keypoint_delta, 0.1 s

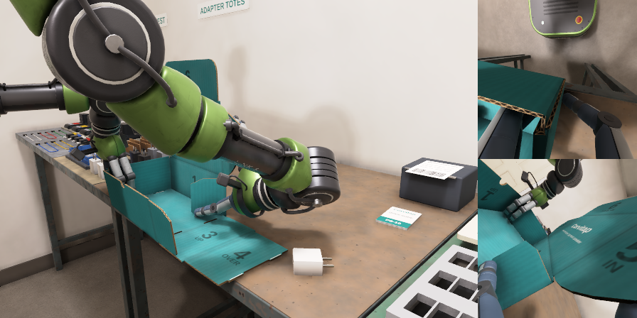R -55 198 667, -61 -15 78, 42 -90 15, 126, tips 0 -96 133, 12 105 126, -12 102 129. L -278 278 747, 19 98 -11, -65 21 73, 10, tips 0 15 143, 12 -11 145, -12 -12 144. Base. Camera 299, -1 26 97, 100 3 0

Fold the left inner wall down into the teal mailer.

R499502499503503501499501500t500487485i500500499m500501499 L499494502492503508507498491t500506500i500491501m500493501 B500500500
